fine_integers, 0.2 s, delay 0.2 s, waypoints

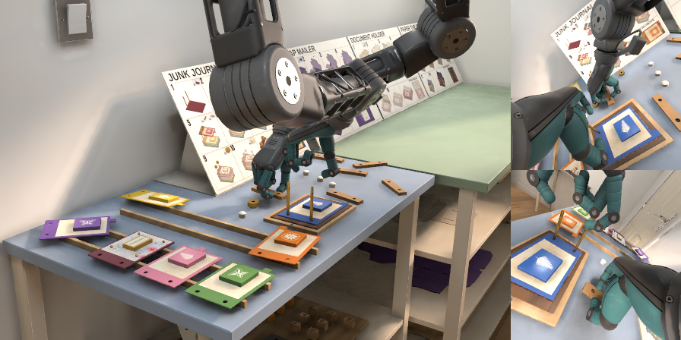R 259 -50 8, 0 0 -100, -19 98 0, 7, tips 18 31 106, 18 62 108, 6 44 65, -10 41 57. L 137 -39 94, -1 0 -100, -96 -28 1, 32, tips 16 -14 109, 16 -80 109, 6 -43 72, -10 -40 65. Base. Camera -704 787 496, 74 -60 -32, -63 -78 0
25916,-5002,798,-2937,31262,26,681,1784,3094,10631,1792,6194,10778,636,4357,6523,-996,4115,5721,13693,-3895,9361,25114,-18770,-41,3247,1580,-1408,10872,1583,-7994,10941,620,-4315,7222,-1010,-4021,6458,0,0,0

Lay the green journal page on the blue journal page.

24775,-4647,5140,-2774,31258,2,0,1770,3371,10464,1826,5713,10588,636,4457,6323,-993,4133,5673,9628,5059,7917,25228,-18671,-53,3305,1602,-1388,10909,1555,-7951,10911,620,-4375,7381,-1009,-4038,6511,-3,26,-4
